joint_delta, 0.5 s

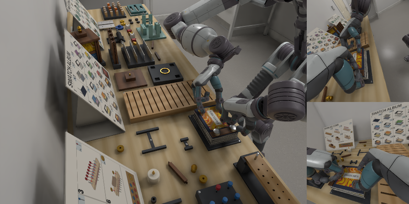R joints 82 32 -76 127 14 -70 118, 610 150 73, 13 70 -70, 98 -18 0, 27, tips 22 25 153, 22 91 155, 8 54 93. L joints 80 69 -57 114 101 -64 -43, 602 264 64, 0 0 -100, -19 98 0, 8, tips 29 -36 133, 27 -74 135, 9 -55 79. Torso joints 411. Base. Camera 1074 590 650, -33 -66 -67, -89 45 -1

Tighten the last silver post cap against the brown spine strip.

R499499497496498502498501t493499500i500499499m500500500 L509461506452557410345492t495486493i503514493m500500500 B500500500
